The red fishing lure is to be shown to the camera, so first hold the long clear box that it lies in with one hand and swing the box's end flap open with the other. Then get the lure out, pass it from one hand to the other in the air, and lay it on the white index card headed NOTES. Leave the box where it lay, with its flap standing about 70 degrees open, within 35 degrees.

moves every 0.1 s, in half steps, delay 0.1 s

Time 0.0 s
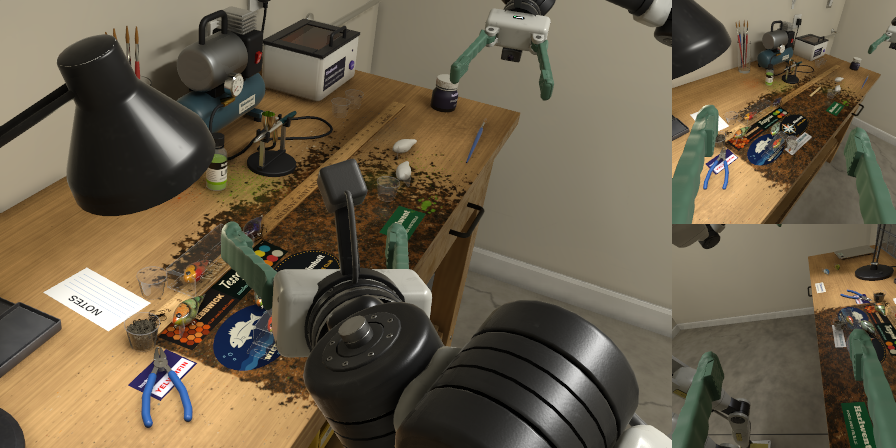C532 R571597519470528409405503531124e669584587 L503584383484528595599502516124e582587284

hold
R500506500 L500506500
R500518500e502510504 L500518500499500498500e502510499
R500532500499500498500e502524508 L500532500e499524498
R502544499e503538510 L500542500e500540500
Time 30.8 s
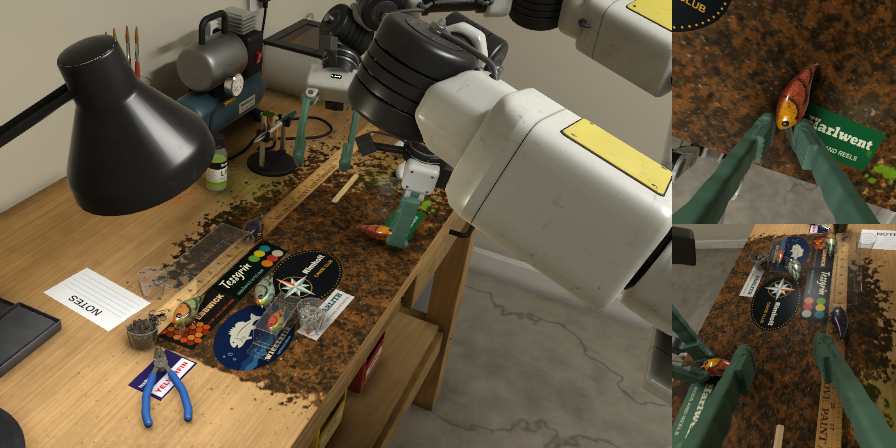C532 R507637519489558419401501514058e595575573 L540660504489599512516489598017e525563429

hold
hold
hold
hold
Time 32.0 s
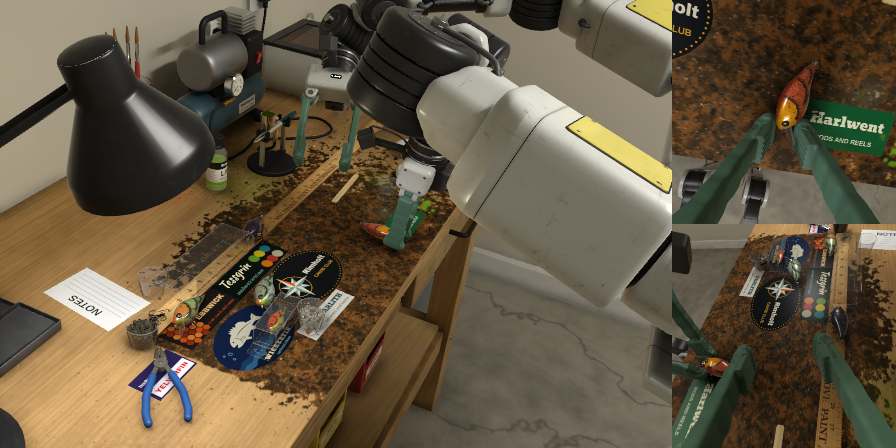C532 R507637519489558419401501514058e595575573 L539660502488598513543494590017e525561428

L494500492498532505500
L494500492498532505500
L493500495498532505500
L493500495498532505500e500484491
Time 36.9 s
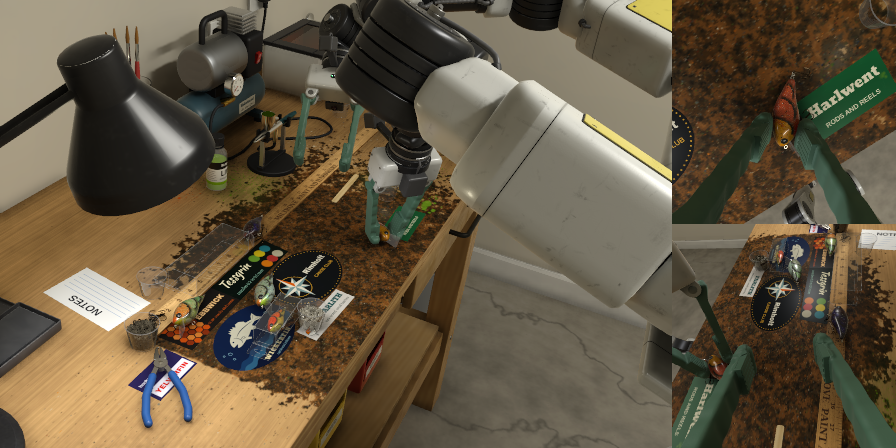C532 R507637519489558419401501514058e595575573 L534659504492597521592499538023e522557422

hold
hold
hold
hold
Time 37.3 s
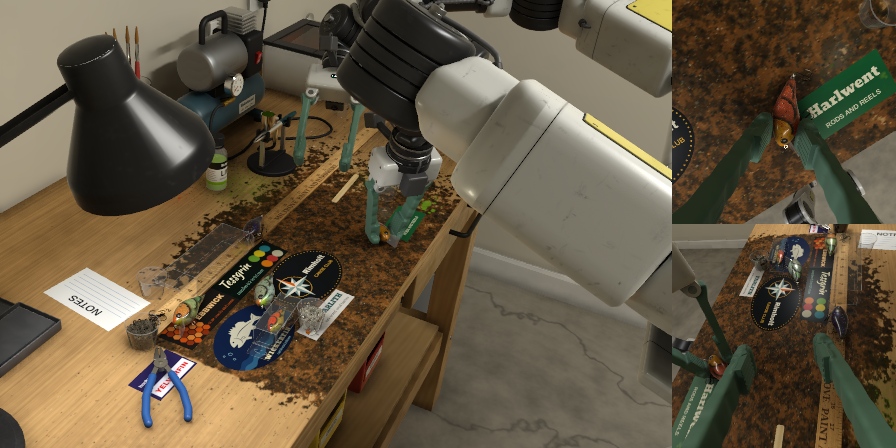C532 R507637519489558419401501514058e595575573 L534659504492598520592499538023e522557422

hold
hold
hold
hold
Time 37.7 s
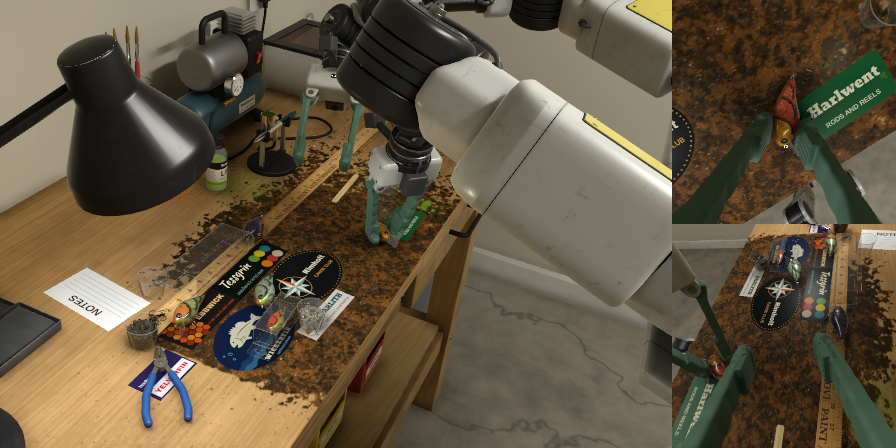C532 R507637519489558419401501514058e595575573 L534659504492598520592499538023e522557422

hold
hold
hold
hold
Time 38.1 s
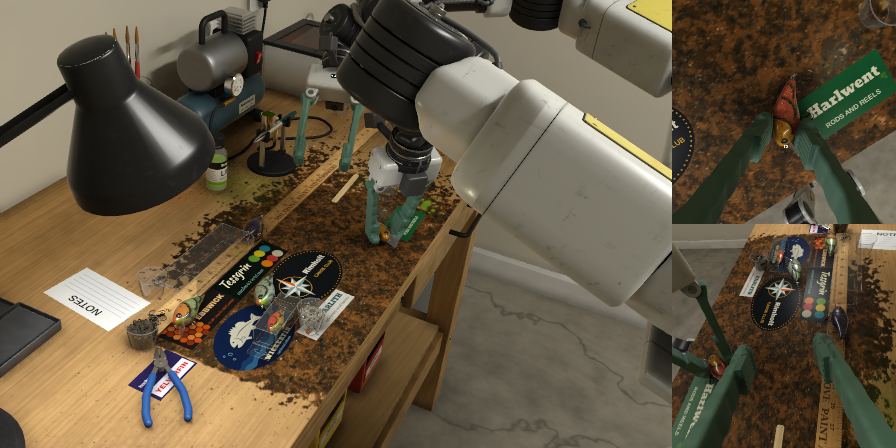C532 R507637519489558419401501514058e595575573 L534659504492598520592499538023e522557422

hold
hold
hold
hold
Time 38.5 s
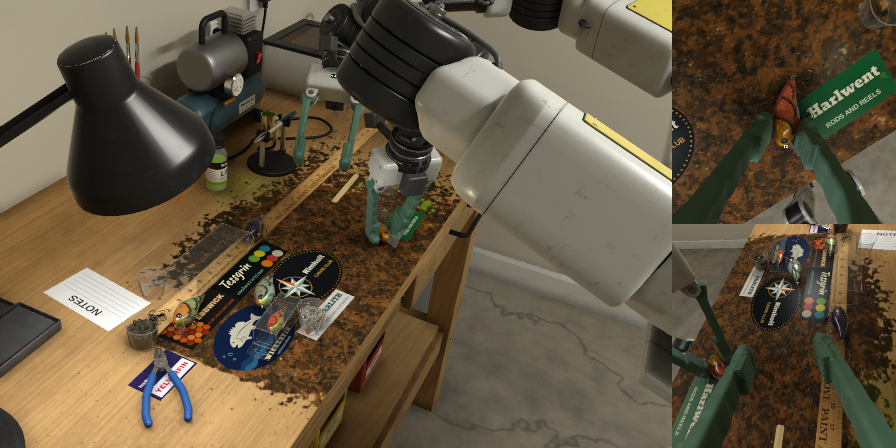C532 R507637519489558419401501514058e595575573 L534659504492598520592499538023e522557422

L499482498497502499500
L498460496495504498500
L493444490484510495500
L486444482476518492500
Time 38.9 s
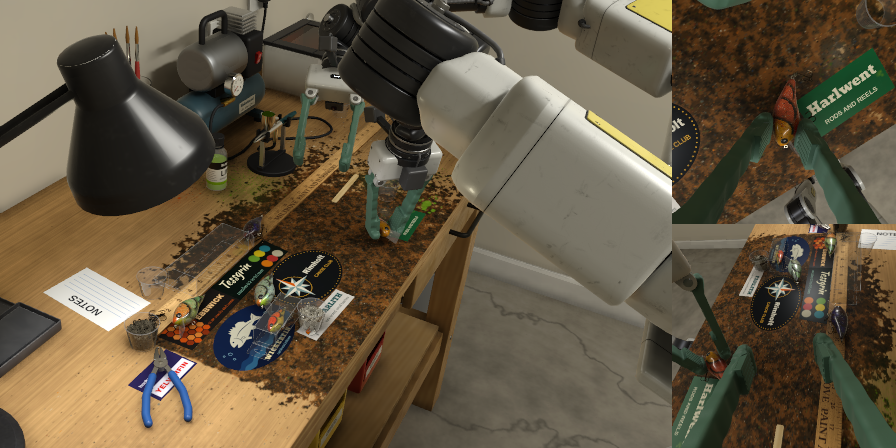C532 R507637519489558419401501514058e595575573 L533654503493598518593500536023e524552422

L475448472477524494500
R501502497498500501500 L462456461482530496500
R508502480487498502500 L452462450485534497500
R518500464477498503500 L447464444486536498500
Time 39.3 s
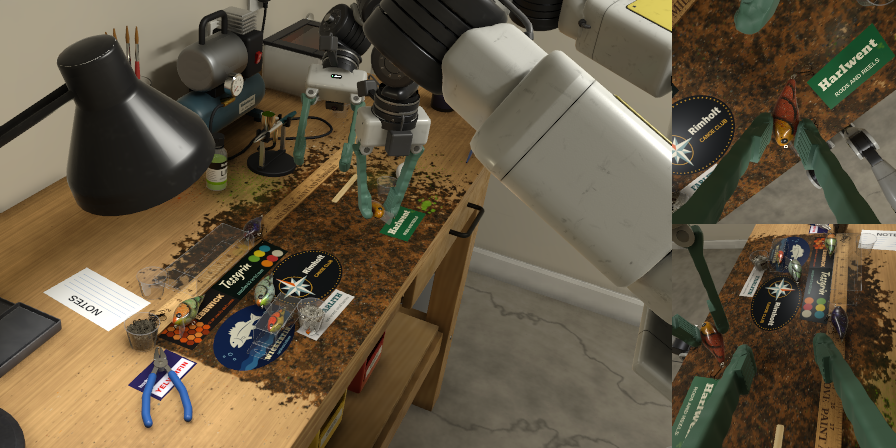C532 R507637519489556418401500514058e596577574 L527644496500600503598500518023e528545422

R526502458471498504500 L444466443488538499500
R526500460469496505500 L449470448488536499500
R523500457468496503500 L467482465493522499500
R522500455468496503500
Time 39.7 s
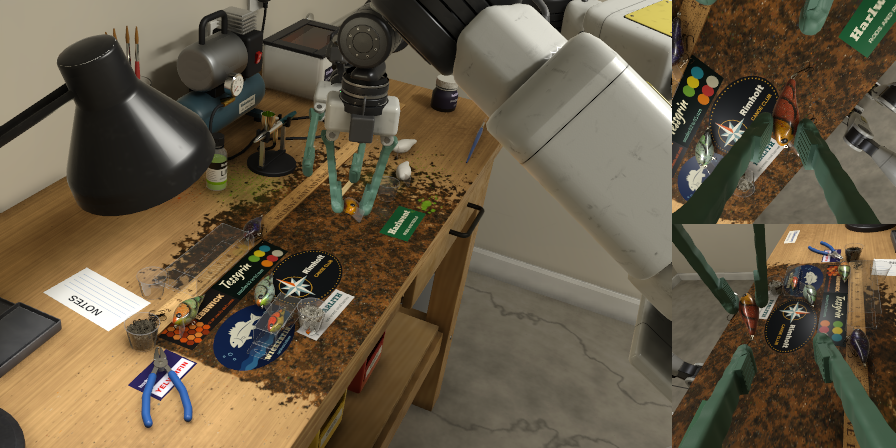C532 R512638510490538408401500511058e601590579 L516637485500600495600499492023e529539418

R523502457469498505500
R524500463471498504500 L501500502
R515500477481498503500
hold
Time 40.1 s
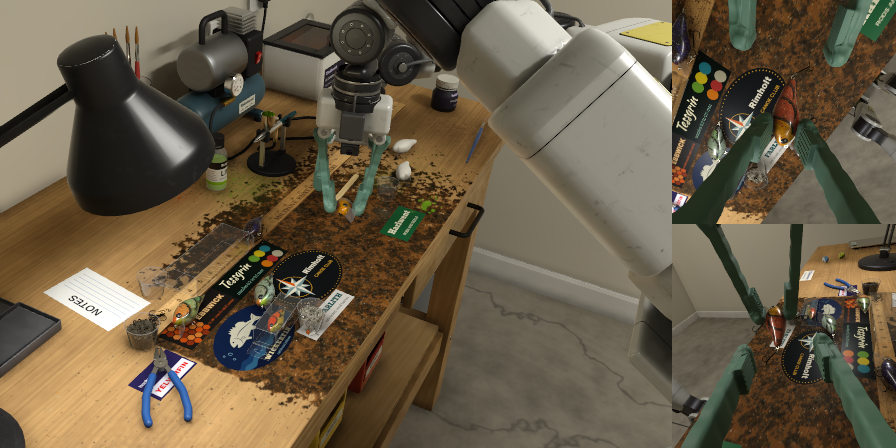C532 R517638501491518402400500509058e605603580 L516637484500600494600499491023e529539418

R499498498
hold
R502500499501500497497
R500502487501498488500
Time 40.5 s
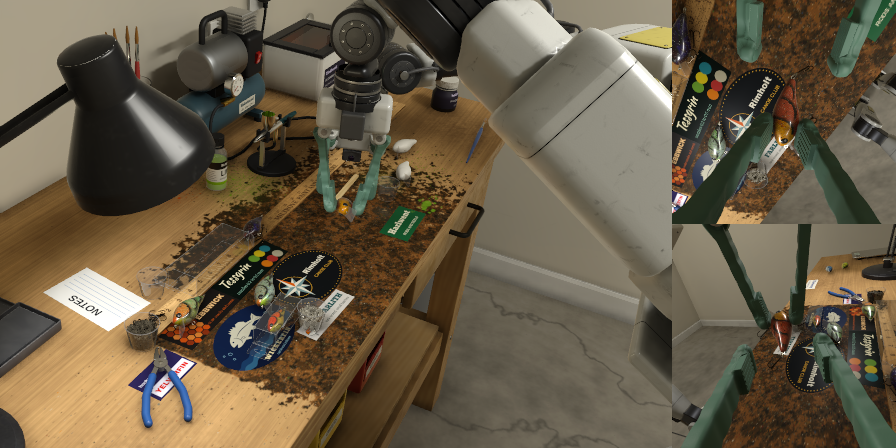C532 R517638501491517402400500509058e605603580 L516637484500600494600499491023e529539418

R498502474501494479500
R498502465501492475500
R498500465502494477500
R498500470502494479500
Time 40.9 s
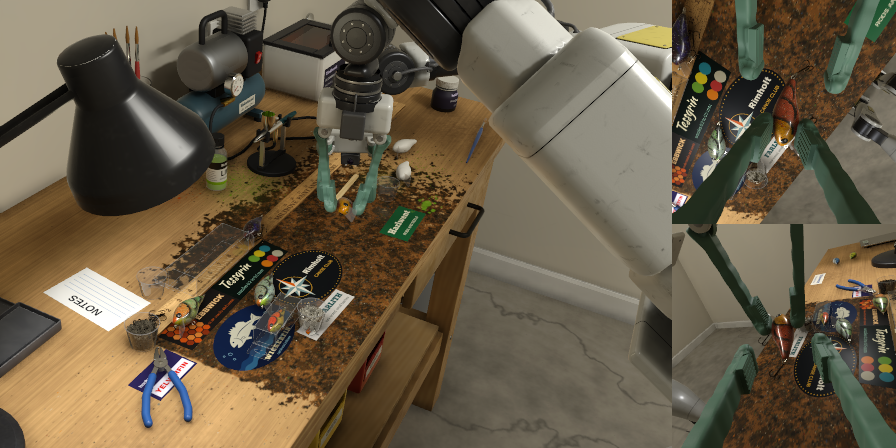C532 R517638495498518402401514505055e599602576 L516637484500600494600499491023e529539418

R499500476502494481500
R498502483501496488500
R500502491
R499500498499500498500
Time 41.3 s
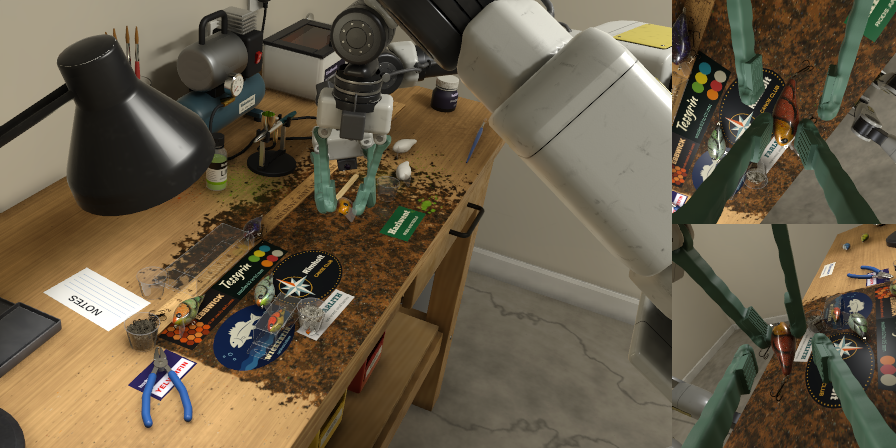C532 R516638491503519402403525502055e594601572 L516637484500600494600499491023e529539418

R500500500500500500460
R500500500500500500460
R500500500500500500460
hold
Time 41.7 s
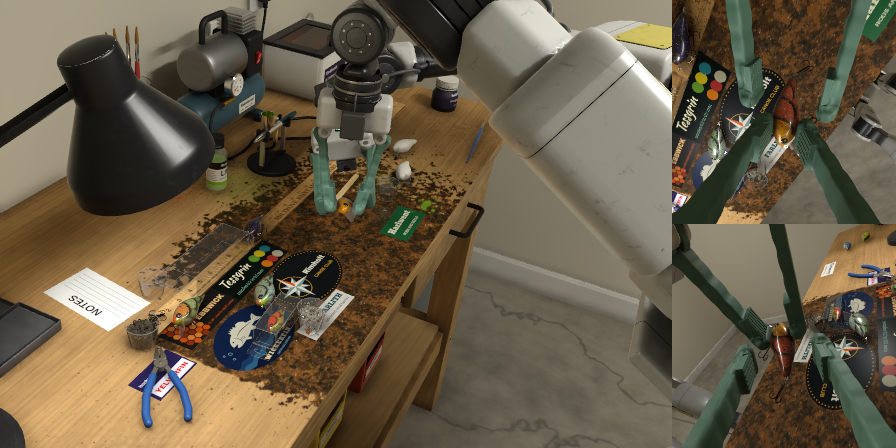C532 R516638491503519402403526502052e594601572 L516637484500600494600499491023e529539418

R500500500500500500462
hold
hold
hold
